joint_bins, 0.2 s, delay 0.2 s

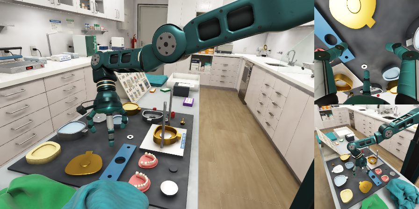R joints 23 61 19 24 -109 42, 575 -170 953, 2 -5 -100, 45 -89 5, 104, tips 0 -61 153, 52 30 152, -52 30 152. Torso joints 767. Base. Camera 362 345 1287, 8 -92 -38, -99 -11 5

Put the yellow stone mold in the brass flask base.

123 126 138 141 156 193 181 128 128 128 128 128 128 128 128 128 128 128 128 128
